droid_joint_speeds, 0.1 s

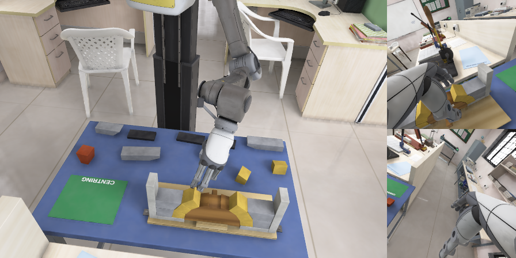R joints 44 106 -33 122 -93 60 -140, 489 -376 495, 0 0 -100, 100 0 0, 104, tips 9 -10 133, 25 112 135, 7 113 135, -11 113 131. L joints 14 33 1 96 33 -69 28, 653 442 181, 8 -29 -96, -96 -27 0, 69, tips 12 -8 134, 26 -94 136, 7 -93 135, -11 -44 71. Torso joints 906. Base. Camera 1141 606 799, -70 -27 -66, -39 92 4

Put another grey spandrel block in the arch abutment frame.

[0.00, -0.02, 0.00, -0.01, -0.01, 0.02, 0.00, 0.00, 0.000, 0.000, 0.000, 0.000, 0.000, 0.000, 0.000, 0.000, 0.000, 0.000, 0.000, 0.000, -0.51, 0.04, -0.05, 0.58, -0.11, -0.04, -0.13, 0.33, 0.000, 0.000, 0.000, 0.000, 0.000, 0.000, 0.000, 0.000, 0.000, 0.000, 0.000, 0.000, 0.000, 0.000, 0.000, 0.00]
